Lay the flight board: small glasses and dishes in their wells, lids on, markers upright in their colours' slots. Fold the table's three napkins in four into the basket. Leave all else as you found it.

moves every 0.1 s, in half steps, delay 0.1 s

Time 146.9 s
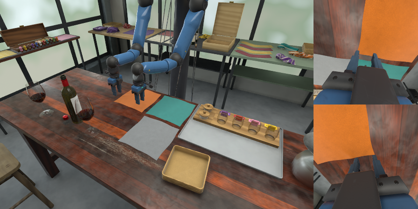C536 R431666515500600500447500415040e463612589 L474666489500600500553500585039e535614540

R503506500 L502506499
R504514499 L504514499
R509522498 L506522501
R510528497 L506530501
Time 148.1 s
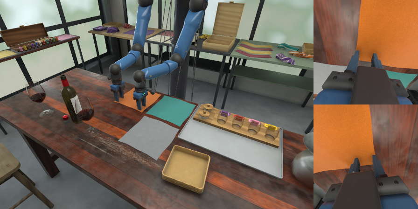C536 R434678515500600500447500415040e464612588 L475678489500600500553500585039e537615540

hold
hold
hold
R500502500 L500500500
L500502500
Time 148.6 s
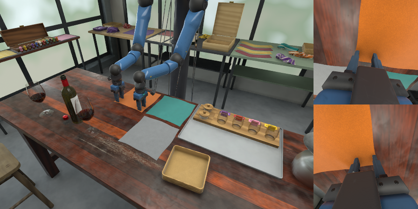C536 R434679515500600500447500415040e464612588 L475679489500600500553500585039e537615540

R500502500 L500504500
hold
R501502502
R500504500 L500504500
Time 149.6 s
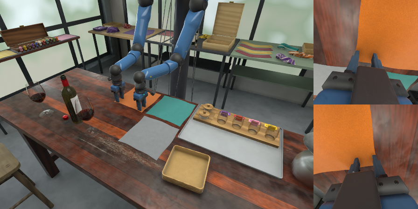C536 R434679515499600500447500415040e464612588 L475679489500600500553500585039e536614540

R500504500
R500506500500500500494 L500504500500500500494
hold
R500506500500500500495 L500506500500500500495
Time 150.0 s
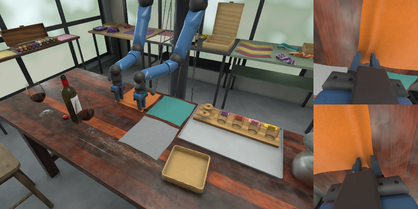C536 R434679515499600500447500415030e464612588 L475679489500600500553500585030e536614540

hold
R500504500500500500495 L500506500500500500495
L500504500
R500506500500500500495 L500504500500500500495
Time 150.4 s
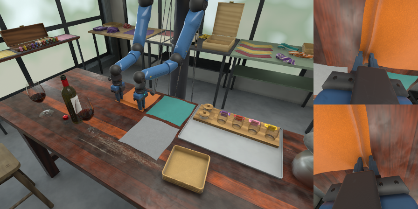C536 R434679515499600500447500415020e464612588 L475679489500600500553500585020e536614540

L500506500
L500506500500500500497
hold
L500504500
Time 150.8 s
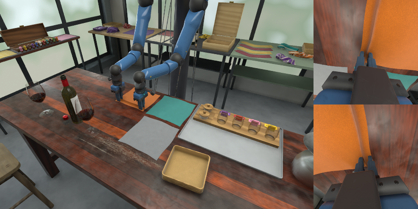C536 R434679515499600500447499415015e464612588 L475679489500600500553500585013e536614540

hold
L500506500
hold
L500506500502500499503
hold
L500504500
R500508500
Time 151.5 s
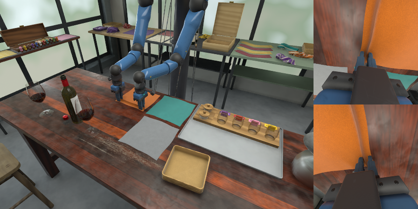C536 R434679515499600500447499415015e464612588 L475679489500600500553500585013e536614540

L502506499500500500497
R500506500
hold
hold
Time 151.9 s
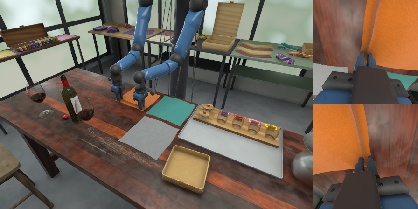C536 R434679515499600500447499415015e464612588 L475679489500600500553500585013e536614540

hold
hold
hold
L500506500500500500503
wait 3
L500506500500500500497
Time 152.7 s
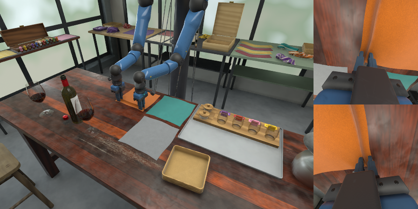C536 R434679515499600500447499415015e464612588 L475679489500600500553500585016e536614540

hold
hold
L500504500502500499509
hold
L500506500
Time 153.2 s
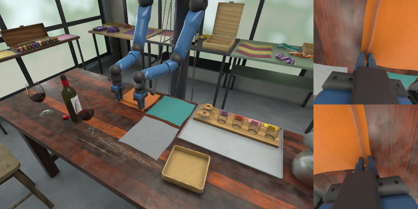C536 R434679515499600500447499415015e464612588 L475679489500600500553500585013e536614540

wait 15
R500508500
hold
R500506500
hold
hold
hold
R500506500500500500495 L502506499500502500496
hold
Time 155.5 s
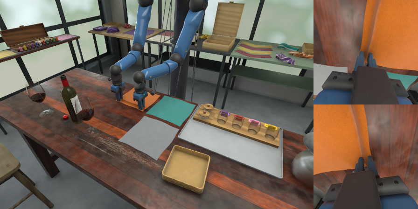C536 R434679515499600500447499415015e464612588 L475679489500600500553500585014e536614540

R500506500500500500495 L500506500500500500496
R500506500500500500504 L500506500500500500505
hold
hold
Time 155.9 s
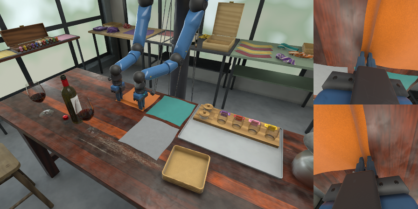C536 R434679515499600500447499415010e464612588 L475679489500600500553500585011e536614540

hold
hold
R500508500500500500505 L502504499500500500505
hold
R501506502502500499490 L500506500502498499490
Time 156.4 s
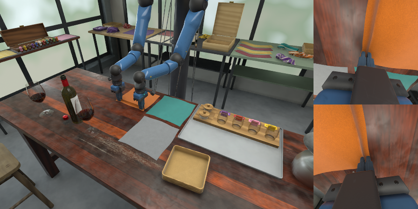C536 R434679515499600500447499415005e464612588 L475679489500600500553500585006e536614540

hold
L501506502500500500500
hold
hold
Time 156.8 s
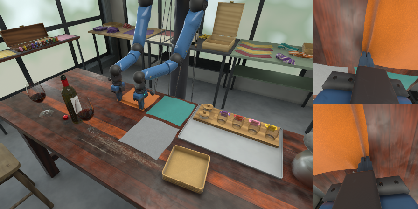C536 R434679515499600500447500415002e464612588 L475679489500600500553500585002e536614540

hold
R502498506498500501500 L504496505500500500500
R507488512497500502500 L508486511497500502500
R509476516494500502500 L509476516495500504500
R511470519494500502500 L511470519495500504500
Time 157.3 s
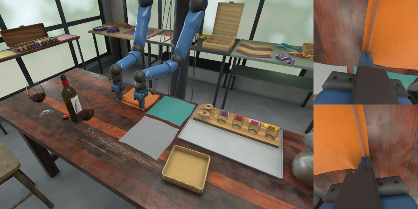C536 R434678516499600499447498415002e465613591 L476678490499600499553502585002e538616542

R513470521495500504500 L513470521495500504500
R514472522494500505500 L514472522492500503500
R512476523490500507500 L514476522491500504500
R512478523489500508500 L513478521489500508500
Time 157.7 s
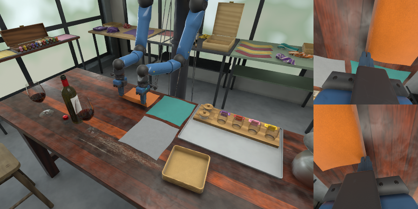C536 R437672520496600494447492415002e469617598 L479671494496600494553507585002e544619547

R514480522486500508500 L514480522486500508500
R515482524486500508500 L516480525484500509500
R516484525486500508500 L517484527484500509500
R517488527484500509500 L517488527486500508500
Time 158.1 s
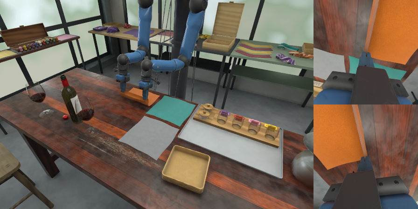C536 R440667525490598484448481417002e474621609 L482667499490598484552519583002e552622555

R516494528486500511500 L515492527486500508500
R516498528486500511500 L516498528484500509500
R517502527484500509500 L517504527483500510500
R517506527483500510500 L517508527484500512500
